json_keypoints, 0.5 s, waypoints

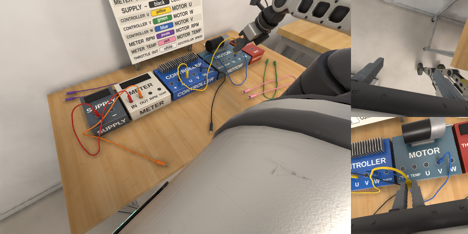R 345 -635 157, 47 -5 -88, -12 -99 0, 11. L 294 429 216, 20 -3 -98, -15 -99 0, 110. Base. Head -43 54. Camera 93 -49 477, 43 -39 -81, -68 -73 0
{"right": {"points": [288.7, -628.2, 262.4, 346.7, -619.6, 156.6, 343.1, -650.0, 156.5]}, "left": {"points": [270.5, 432.5, 333.8, 284.5, 364.3, 216.4, 303.6, 492.9, 216.0]}, "base": [0.0, 0.0, 0.000], "head": [-0.745, 0.949]}

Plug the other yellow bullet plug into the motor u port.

{"right": {"points": [297.0, -664.4, 247.8, 379.5, -684.6, 162.4, 372.5, -703.3, 162.4]}, "left": {"points": [270.6, 432.5, 333.7, 284.5, 364.4, 216.3, 303.6, 492.9, 215.9]}}
